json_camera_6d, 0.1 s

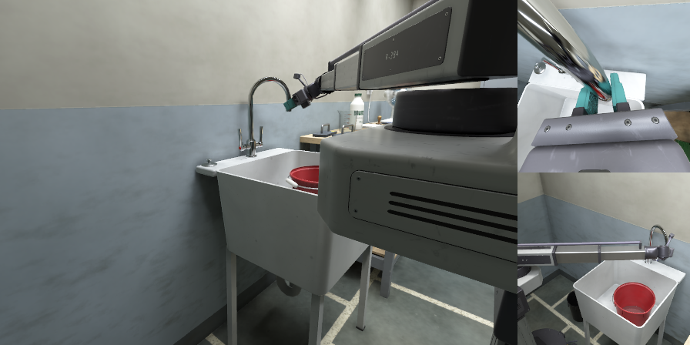R 141 -314 1247, -78 40 49, 42 -24 87, 23. Base. Camera 560, -1 -97 -26
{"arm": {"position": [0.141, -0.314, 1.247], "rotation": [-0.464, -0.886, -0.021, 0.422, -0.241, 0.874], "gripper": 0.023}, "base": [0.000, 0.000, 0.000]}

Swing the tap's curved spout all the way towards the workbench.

{"arm": {"position": [0.141, -0.315, 1.247], "rotation": [-0.464, -0.886, -0.022, 0.420, -0.241, 0.875], "gripper": 0.048}, "base": [0.000, 0.000, 0.000]}
